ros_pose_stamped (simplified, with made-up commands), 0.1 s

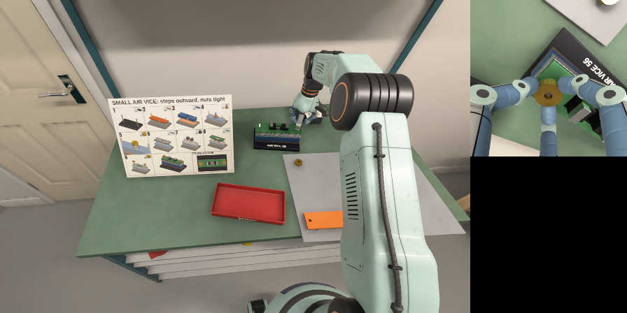R 649 -114 108, -1 0 -100, -1 100 0, 24, tips 0 -20 146, 17 9 146, -18 10 146. Base. Head -5 52. Camera 44 203 700, 61 -5 -79, -9 -100 0
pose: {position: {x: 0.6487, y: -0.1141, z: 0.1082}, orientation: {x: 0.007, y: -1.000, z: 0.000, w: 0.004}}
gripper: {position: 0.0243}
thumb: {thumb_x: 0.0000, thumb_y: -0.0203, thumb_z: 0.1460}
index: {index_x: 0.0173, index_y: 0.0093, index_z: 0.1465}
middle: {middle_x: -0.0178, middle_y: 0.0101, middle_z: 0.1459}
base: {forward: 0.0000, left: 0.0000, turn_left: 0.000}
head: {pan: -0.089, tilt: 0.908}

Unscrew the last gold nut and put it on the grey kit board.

pose: {position: {x: 0.6487, y: -0.1141, z: 0.1089}, orientation: {x: 0.005, y: -1.000, z: 0.000, w: 0.004}}
gripper: {position: 0.0095}
thumb: {thumb_x: 0.0000, thumb_y: -0.0153, thumb_z: 0.1440}
index: {index_x: 0.0103, index_y: 0.0063, index_z: 0.1425}
middle: {middle_x: -0.0118, middle_y: 0.0071, middle_z: 0.1429}
